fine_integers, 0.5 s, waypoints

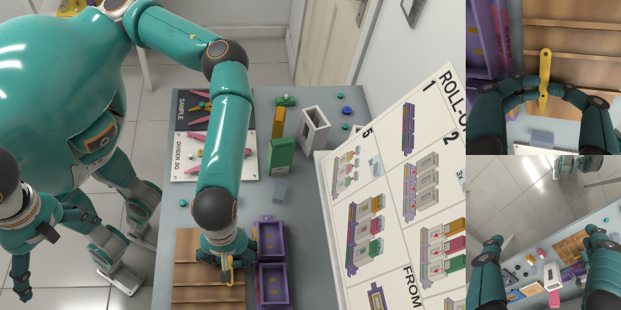R 340 -278 210, 0 0 -100, 0 100 0, 126, tips 0 -75 146, 12 74 147, -12 74 147. L 548 -93 14, 8 5 -100, -85 -51 -9, 8, tips 0 14 129, 12 -12 130, -12 -12 130. Base. Camera 707 -352 823, -29 50 -81, 87 49 -1
34018,-27802,21002,1,31415,2,12610,0,-7489,14559,1151,7363,14674,-1151,7363,14674,54825,-9307,1422,-26640,15036,-736,823,0,1352,12906,1152,-1176,13049,-1151,-1185,13040,0,0,0

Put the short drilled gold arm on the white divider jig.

34019,-27802,21008,1,31413,5,12610,0,-7487,14559,1151,7360,14675,-1152,7360,14675,54751,-9220,3468,-26763,14807,-709,0,0,755,12603,1151,-711,12801,-1152,-723,12790,-6,2,0
